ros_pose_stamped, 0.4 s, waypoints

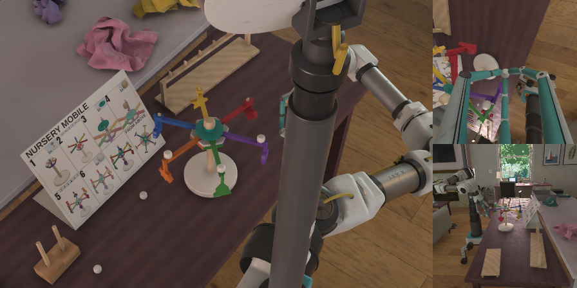R 254 -630 208, 30 16 -94, -89 41 -21, 16, tips 0 -14 198, 13 7 199, -12 7 199. Base. Camera -153 409 1574, 32 -52 -79, -86 -51 -1
pose: {position: {x: 0.2540, y: -0.6300, z: 0.2076}, orientation: {x: -0.545, y: 0.820, z: -0.015, w: 0.174}}
gripper: {position: 0.0157}
thumb: {thumb_x: 0.0000, thumb_y: -0.0137, thumb_z: 0.1982}
index: {index_x: 0.0131, index_y: 0.0072, index_z: 0.1985}
middle: {middle_x: -0.0122, middle_y: 0.0069, middle_z: 0.1985}
base: {forward: 0.0000, left: 0.0000, turn_left: 0.000}

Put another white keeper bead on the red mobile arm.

pose: {position: {x: 0.3360, y: -0.6456, z: 0.2781}, orientation: {x: -0.595, y: 0.785, z: -0.003, w: 0.172}}
gripper: {position: 0.0012}
thumb: {thumb_x: 0.0000, thumb_y: -0.0083, thumb_z: 0.1964}
index: {index_x: 0.0043, index_y: 0.0021, index_z: 0.1954}
middle: {middle_x: -0.0037, middle_y: 0.0023, middle_z: 0.1957}
base: {forward: 0.0002, left: 0.0000, turn_left: 0.000}
